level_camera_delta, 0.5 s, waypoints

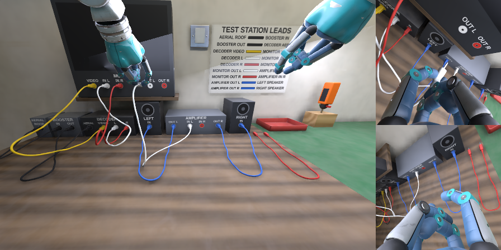R 228 -22 322, -26 76 60, 30 65 -69, 0, tips 0 18 96, 15 0 123, 0 -16 67, -15 0 123. L -144 11 393, 2 77 64, 2 -64 77, 0, tips 0 -17 96, 10 0 122, 0 16 68, -10 0 122. Base. Head 0 20. Camera 1061, 0 35 94, 100 0 0

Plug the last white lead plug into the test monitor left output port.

R500500501t500506489i500500499m500499510r501500499 L496506576500491500500t500494489i482500488m500501510r518500488 B500500500
